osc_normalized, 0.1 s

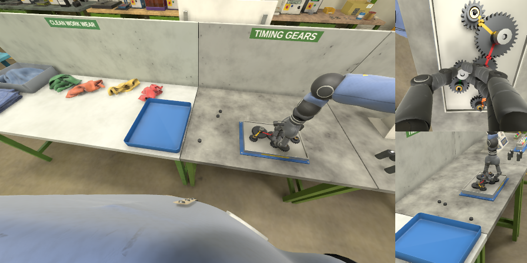R 652 -259 74, 0 0 -100, 99 12 0, 11, tips 0 -18 176, 15 10 175, -15 21 178. Base. Camera 124 22 715, 55 21 -81, 35 -93 0

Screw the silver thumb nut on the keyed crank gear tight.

[0.000, 0.000, 0.000, 0.000, 0.000, 0.000, 0.84, 0.000, -0.008, -0.006, 0.000, 0.000, 0.000, 0.000, 0.014, 0.001, 0.000, 0.000, 0.000]
